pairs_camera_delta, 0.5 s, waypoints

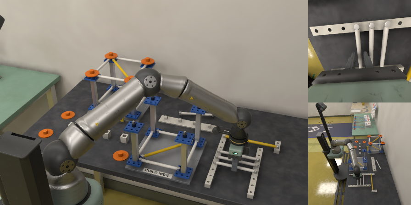R 316 246 1462, 2 84 53, 35 -51 79, 24. Base. Camera 1032, -2 -84 -54

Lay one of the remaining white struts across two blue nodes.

position x=+0 y=+4 z=+2 rotation rx=+0.0 ry=+0.0 rz=+0.0 grip=-24 | base forward=+0 left=+0 turn_left=+0.0
